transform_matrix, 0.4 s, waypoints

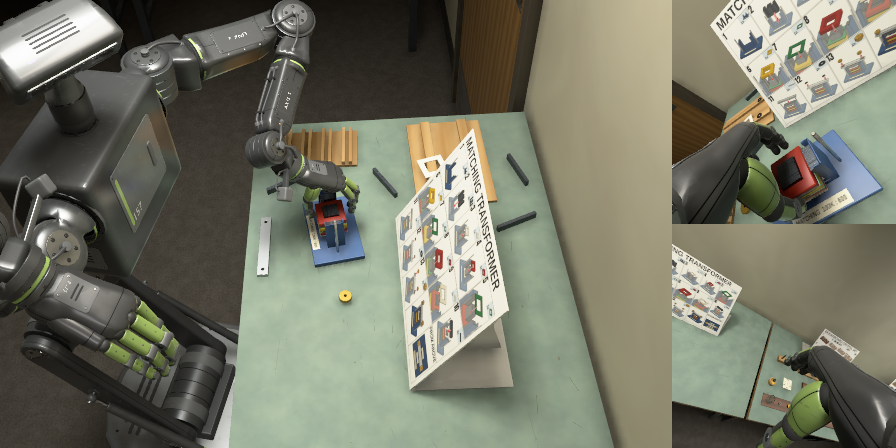R 287 -400 499, 0 0 -100, 100 0 0, 96, tips 15 -12 123, 21 106 124, 4 106 125, -13 107 122, -28 104 102. L 382 197 79, 4 3 -100, -93 -37 -4, 69, tips 15 -5 124, 24 -88 126, 6 -88 125, -10 -41 63, -22 -40 56. Base. Camera 673 -770 1234, -18 62 -77, 98 21 -6
right matrix: 0.000 1.000 -0.001 0.287 1.000 0.000 0.002 -0.400 0.002 -0.001 -1.000 0.499; gripper: 0.096; thumb: 0.015 -0.012 0.123; index: 0.021 0.106 0.124; middle: 0.004 0.106 0.125; ring: -0.013 0.107 0.122; little: -0.028 0.104 0.102
left matrix: 0.373 -0.927 0.036 0.382 -0.928 -0.373 0.027 0.197 -0.012 -0.043 -0.999 0.079; gripper: 0.069; thumb: 0.015 -0.005 0.124; index: 0.024 -0.088 0.126; middle: 0.006 -0.088 0.125; ring: -0.010 -0.041 0.063; little: -0.022 -0.040 0.056
base: 0.000 0.000 0.000

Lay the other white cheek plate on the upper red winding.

right matrix: 0.000 1.000 -0.001 0.287 1.000 0.000 0.001 -0.400 0.001 -0.001 -1.000 0.499
left matrix: 0.374 -0.927 0.036 0.390 -0.928 -0.373 0.027 0.205 -0.012 -0.043 -0.999 0.118; thumb: 0.015 -0.004 0.124; index: 0.024 -0.090 0.126; middle: 0.006 -0.089 0.125; ring: -0.010 -0.040 0.066; little: -0.022 -0.040 0.059
